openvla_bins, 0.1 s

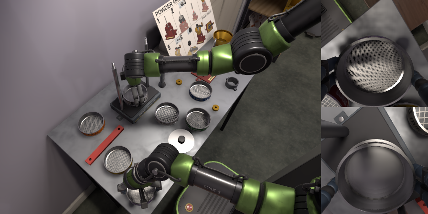R -110 -61 905, -2 57 82, 37 77 -52, 98, tips 0 -57 145, 12 59 146, -12 58 146. L -68 277 725, -2 57 82, -98 14 -12, 97, tips 0 58 145, 12 -57 146, -12 -57 146. Base. Camera 785, 2 -57 -82

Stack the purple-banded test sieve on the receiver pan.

128 128 128 128 128 128 206 128 127 128 128 129 128 128 129 128 128 127 128 128 128 128 166 128 128 128 128 128 128 128 128 128 128 128 128
